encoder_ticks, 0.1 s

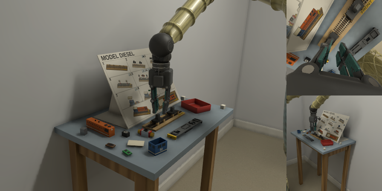R joints 121 43 40 127 -85 -56 -27, 573 -191 79, -2 -1 -100, -99 -15 2, 24. Torso joints 672. Camera 268 616 395, 40 -86 -30, -90 -43 1
3428,2533,2504,3488,1080,1412,1743,24,672

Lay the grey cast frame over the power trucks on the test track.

3434,2544,2505,3505,1069,1409,1584,24,673
